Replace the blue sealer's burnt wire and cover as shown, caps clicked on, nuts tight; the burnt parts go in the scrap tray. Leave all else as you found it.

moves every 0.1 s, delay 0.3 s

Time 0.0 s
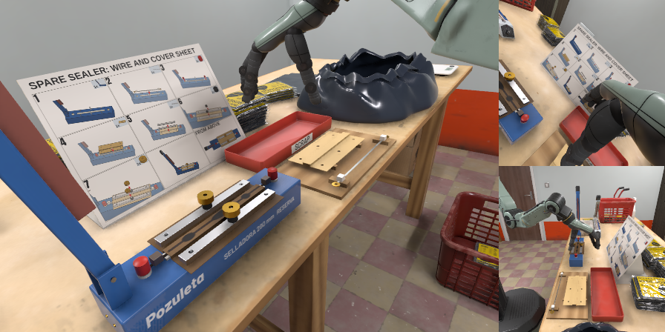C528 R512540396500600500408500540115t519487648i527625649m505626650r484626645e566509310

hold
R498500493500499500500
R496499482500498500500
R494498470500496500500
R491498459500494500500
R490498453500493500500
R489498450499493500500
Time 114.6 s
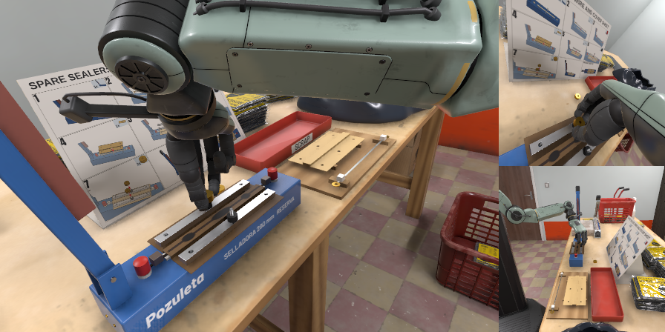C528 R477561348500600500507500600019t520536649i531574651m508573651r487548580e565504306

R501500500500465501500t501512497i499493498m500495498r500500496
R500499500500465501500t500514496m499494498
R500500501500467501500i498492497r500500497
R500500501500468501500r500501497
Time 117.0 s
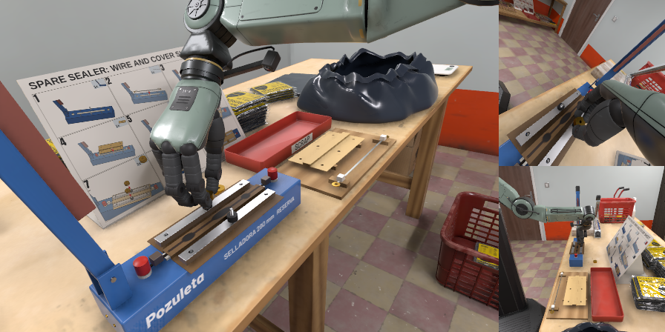C528 R477561349500600500461500408015t521538649i531573650m508573649r487552568e559491335

R499499499500501499500t498510497i499495499m500497499
R499500499500503499500t500503499i500499499m500499499
R499500499500513499500t500499500i500501500m500501500
R499499499500523499500
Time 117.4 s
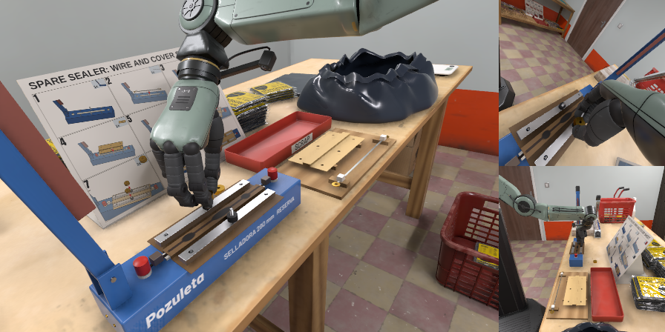C528 R477561349499600500465500406015t520538649i531573650m508573649r487552568e556488336

R500500499500530500500m500501500
R501500499500534500500t500500499i500501500m500501500
R501500499500536500500t501498500i500503500m500504500
R501500499500537500500t501497500i500505500m500504500
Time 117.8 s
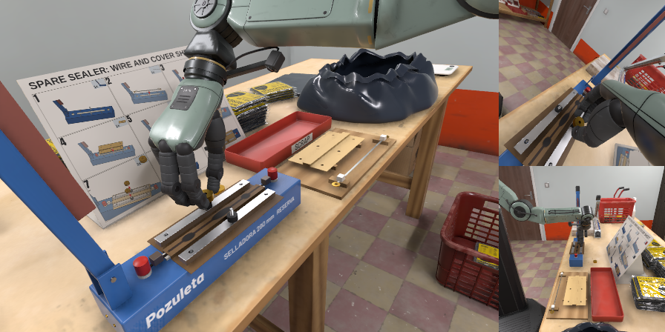C528 R477561349500600500444500417020t520535649i531574650m508574649r487552568e561494333

R501501499500536500500t501497500i500503500
R500501499500535500500t500499500i500502500m500502500r500498503
R500501499500533500500r500497507
R501500499500532500500t499501500r500497508
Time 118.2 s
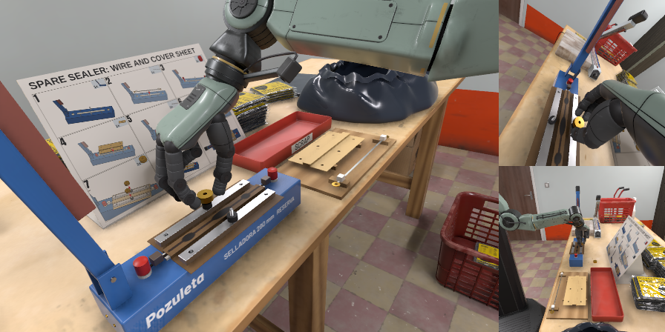C528 R477561349500600500409500459026t520533649i531578650m508577649r487552568e575506324

R501500499500531500500r500499507
R500501499501530500500r500500505
R500501499501530500500r500500503
R500500499500530500500
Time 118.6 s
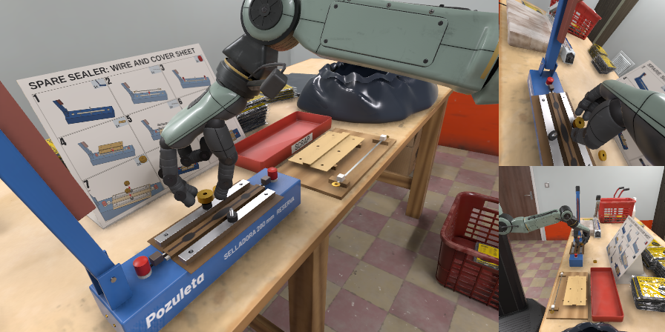C528 R478561348500600499400500507027t520533649i531579650m508579649r487549575e584512315

R500500499500530500500i499500500m500501500r500500501
R500501500501530499500
R500501500501531499500
R500500499501532500500
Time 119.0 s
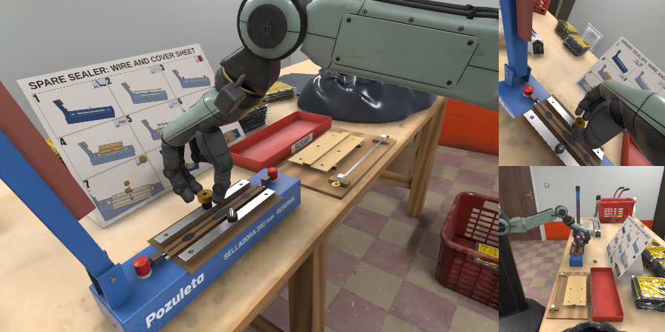C528 R477561348500600499414500550027t520533649i531579650m508579649r487549579e587514310

R500500499500532499500
R500500500500534499500
R499500500501536499500
R499500499501536499500
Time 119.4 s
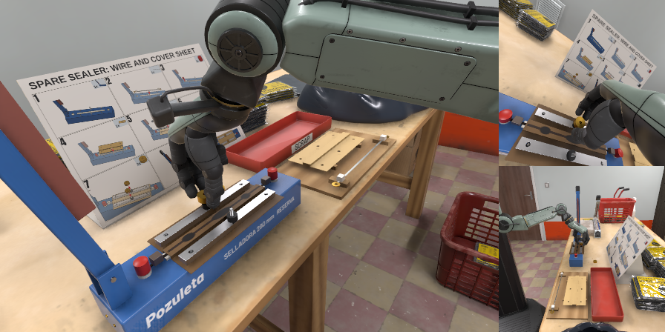C528 R478561348499600500446500584028t520533649i530579650m508580649r487549580e583513307

R500499500500534499500
R500499500500524499500
hold
R501500500500502499500
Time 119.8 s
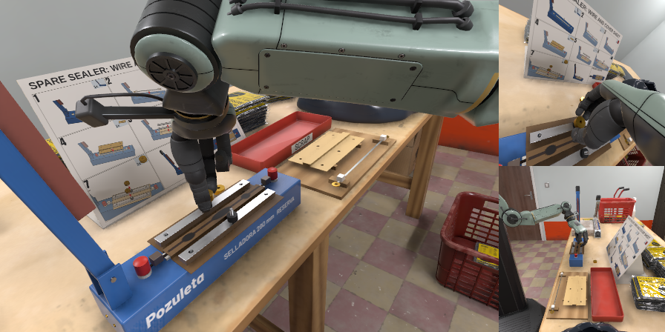C528 R477561348499600500496500600028t520533649i530579650m508580649r487549580e570507305

R501499500
hold
hold
Rt500502500i500497500m500498500
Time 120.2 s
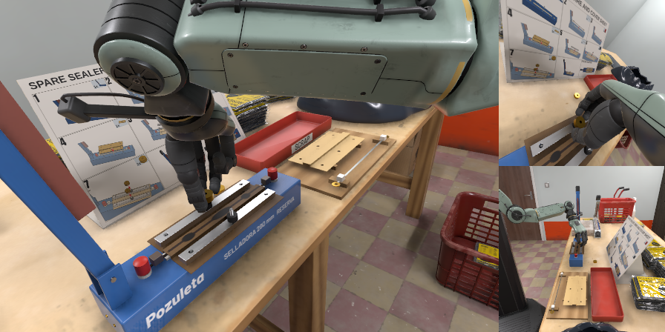C528 R477561348500600500511500599028t520533649i530579650m508580649r487549580e564503306

R500500500500499500500t500505500i500495500m500496500
R500500500500498500500i500495500
R500500500500497500500t500504500i500494500m500496500
R500500500500497500500t500499500i500497500m500496500
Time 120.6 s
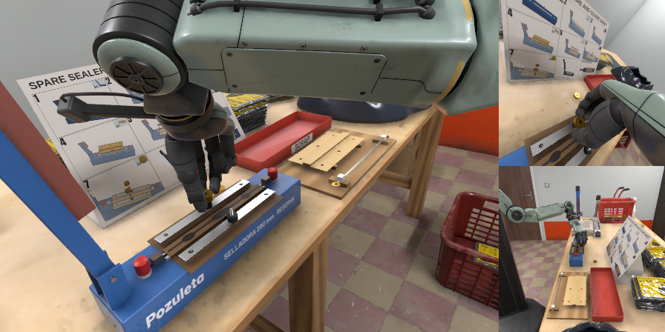C528 R477561348500600500510500599025t520534649i530578650m508579649r487549580e564503306

R500500500500496500500t500501499i500498499m499500500
R501500500500485500500t500507498i500497498m500499499r500500499
R501500500500473500500t501514496i499494498m500496498r500500496
R501500500500467500500t501516496i499492498m500494498
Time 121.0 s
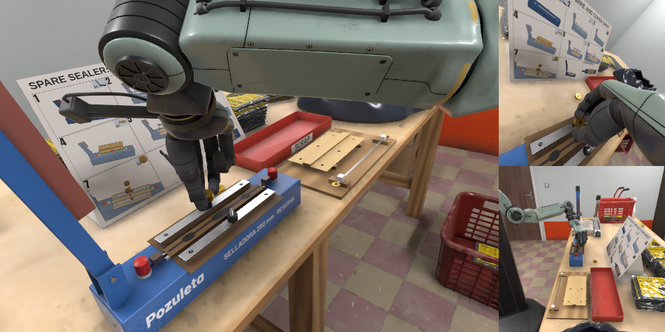C528 R477561348500600500506500600020t520536649i531574651m508575650r487549580e565504306

R501500501500464500500r500500496
R501500501500464501500r500500497
R501500501500467501500r500500497
R501500501500469501500r500501497
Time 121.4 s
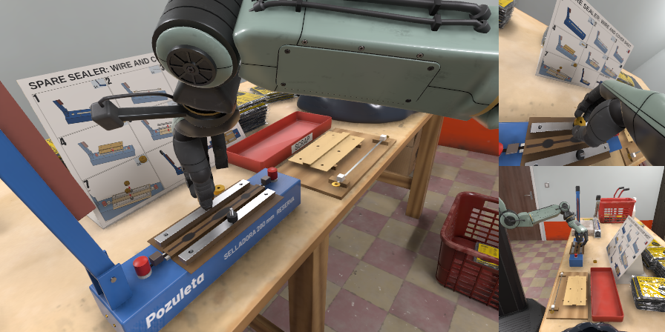C528 R477561348501600500466500594017t520538648i531573650m508575649r487549576e574509306

R500500501499470501500r500501497
R500500501499470500500
R500500502500470500500r500501497
R500500502500471501500
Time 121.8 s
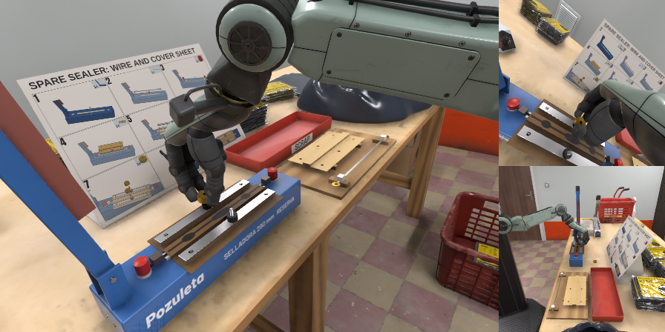C528 R477561348501600500425500566017t520538648i531573650m508575649r487550572e584513307

R500500501499471501500
R499500502499471500500r500501498
R499500502499470500500
R499500501499469500500
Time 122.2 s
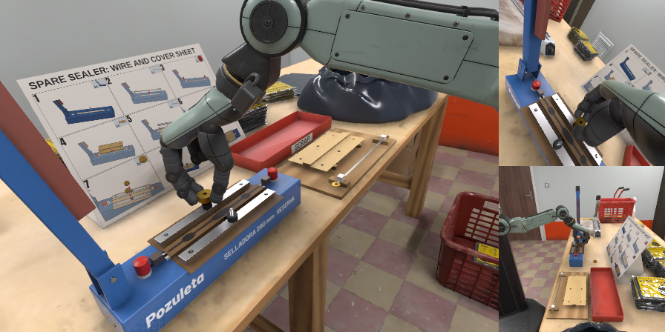C528 R478561348501600501404500527017t520538648i531573650m508574649r487551569e587514311

R499500501499468500500
R499500501499466500500
R498500501499465500500
R498500501499464500500
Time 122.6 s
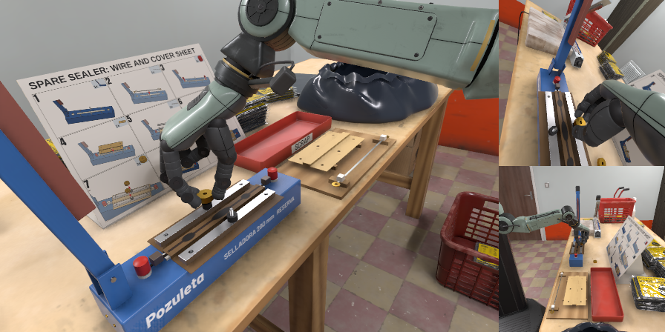C528 R478561348501600501402501481016t520538649i531572650m508574649r487552567e582511317

R498500501499463500500
R498500501499464500500
R498500500500467500500
R498500500500471500500t499515496
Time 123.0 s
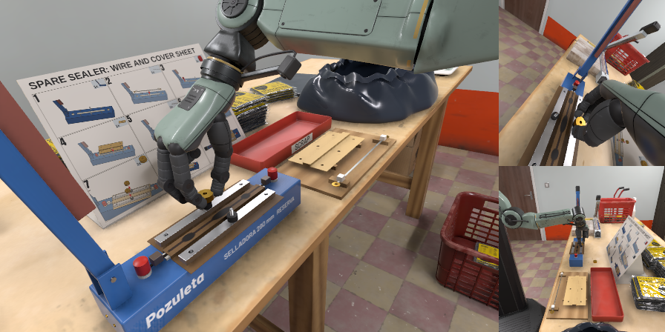C528 R478561348500600500426500433016t521538649i531572650m508574649r487552567e572504327

R498500500499482499500
hold
R498499499500499500500
R499500499
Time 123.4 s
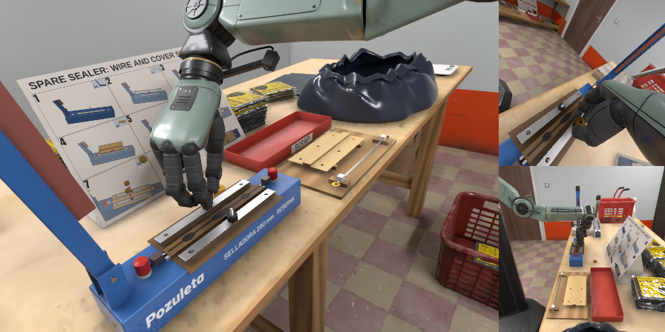C528 R478561349500600500463500407017t521538649i531573650m508574649r487552567e558491335

hold
Rt499512496i499494498m500496498
R498500499500501500500t500504499i499498499m500499499
R498500500500503500500t500499500i500501500m500501500
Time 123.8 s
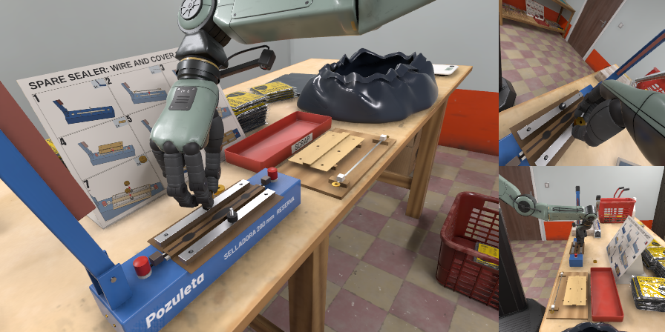C528 R478561349500600500465500406017t521538649i531573650m508574649r487552567e556488336

R498500500500512500500
R499500500500522500500i500501500m500501500
R500500499500529500500t499500500i500501500m500501500
R501500499500534500500t500498500i500503500m500503500
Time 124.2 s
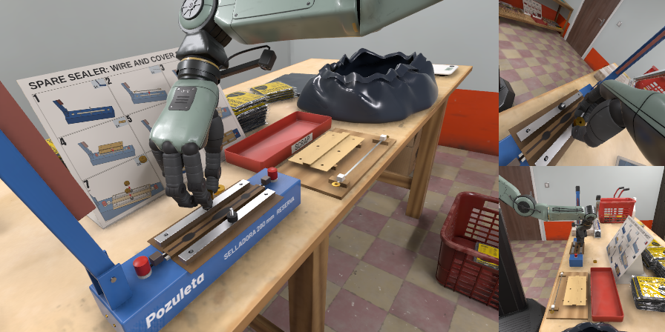C528 R477561349500600500461500408019t521536649i531574650m508575649r487552567e556489336

R501501499500536500500t500496500i500504500m500503500
R501500499500536500500
R500500499500536501500t500499500i500503500r500498504
R500500499500535501500t500501500m500501501r500497507
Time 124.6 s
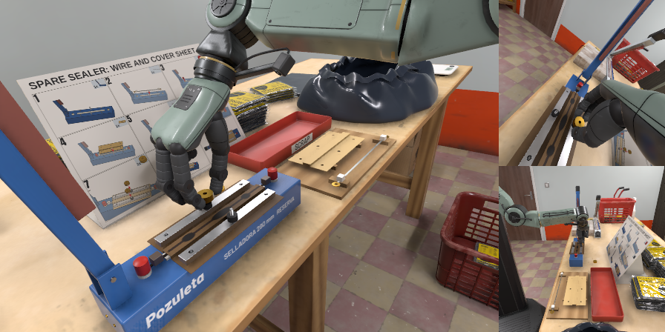C528 R477561349501600500424501434023t521534649i531576650m508577649r487552567e568501329

R501500500501534500500t499501500r500497508
R500500500501532500500r500499507
R500500499500531501500r500500505
R500501499500530500500r500500504
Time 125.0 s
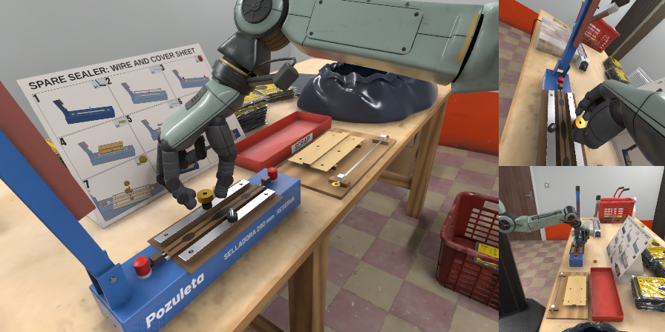C528 R477561348501600500402501482028t520532649i531580650m508579650r487549572e580510319

R500500499501530500500
R500500500501530500500
R500500500501530500500
R500500499501530500500
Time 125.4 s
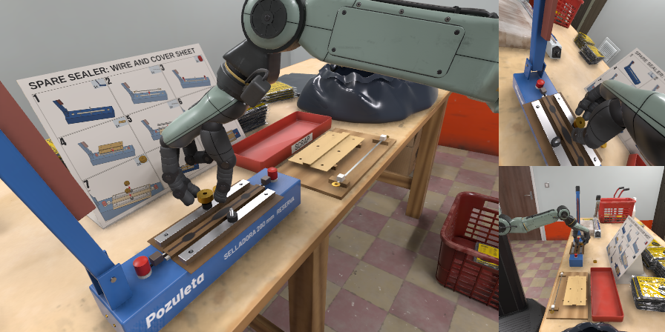C528 R477561348501600499404501528028t519533649i531580650m508579650r487548579e586513312

R500500499501530500500
R499500500501531500500
R499500500500532499500
R499500500500534499500
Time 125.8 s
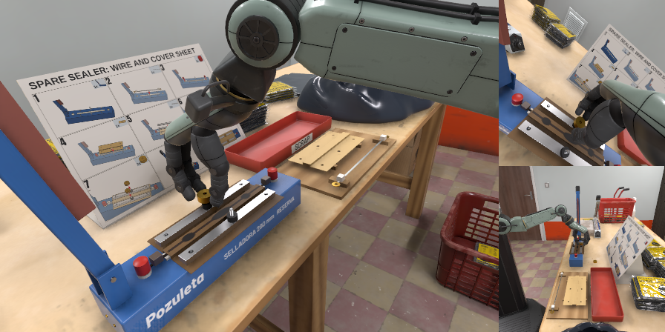C528 R478561348500600500427500568028t519533649i531580650m508579650r487548580e586514308

R499500500501536499500
R500499499501536499500
R500499499500535499500
R500499500500525499500
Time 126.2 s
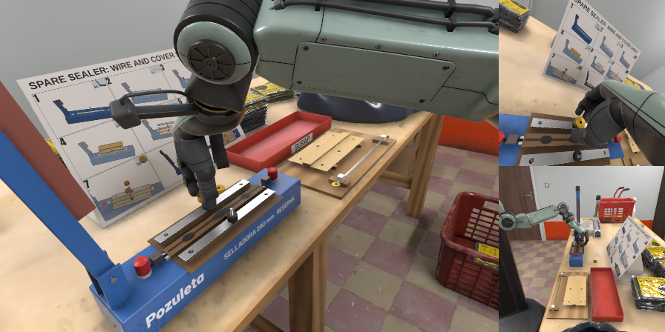C528 R477561348500600499468500595028t519533649i531580650m508579650r487548580e578511306

R500499500501511499500
hold
hold
R500499500499499500500t500503500i499497500m500497500
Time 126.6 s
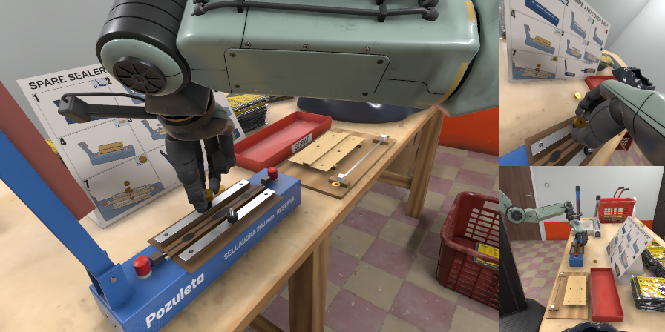C528 R477561348500600500510500599028t519533649i531580650m508579650r487548580e564504306

R500499500499498500500t500506500i499494500m500494500
R500500501500498500500
R500500500500498500500t500505500i500494500m500494500
R501499500500497500500t500503499i500498499m500498499
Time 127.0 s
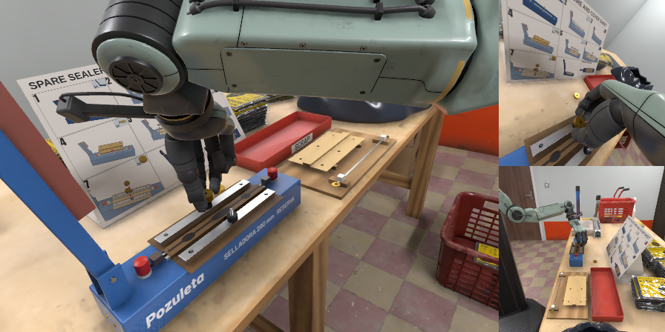C528 R477561348500600500510500599025t520534649i531578650m508578650r487548580e563503306

R501500500500495500500t501509497i500496498m500496498r500501498
R500500500500485500500t501515495i499494497m500494496r500500496
R500500500500473500500t501516495i499493498m500493497
R501499500500467501500r500500496
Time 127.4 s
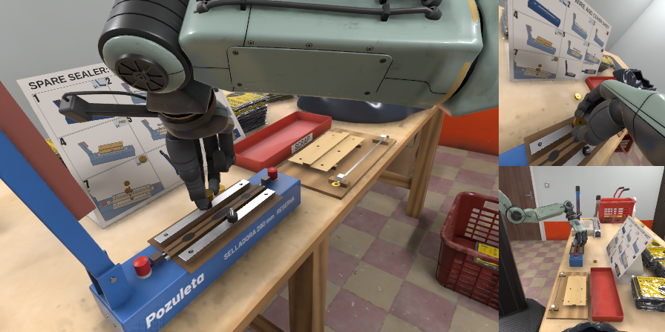C528 R477561348500600500506500600018t520537649i531574650m508574650r487548579e565504306

R501499501500465501500r500500497
R500499501500465501500r500500497
R500499501500467501500r500501497
R500499501499469501500
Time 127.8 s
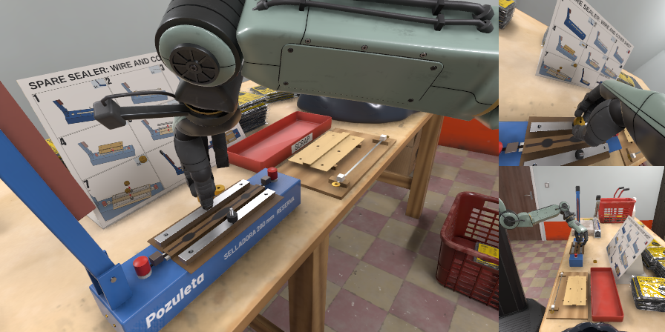C528 R478561348501600500465500594016t521539648i531574650m508573650r487549575e575509306

R499499501499470501500r500501497
R499499501500470501500
R499499500500471501500r500501497
R499499500499471500500
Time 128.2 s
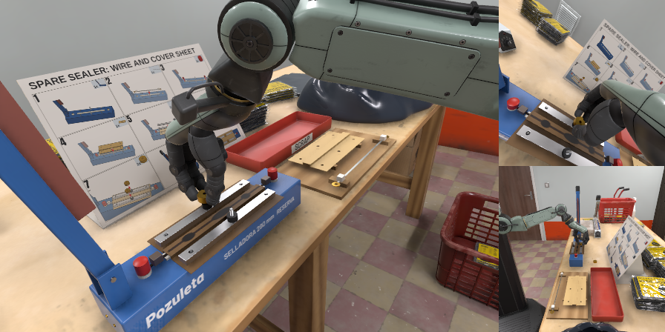C528 R478561348501600500424501566016t521539648i531573650m508573650r487549571e585513308

R499499500499471500500
R499499500499471500500r500501499
R499499500499470500500
R499499500499469500500
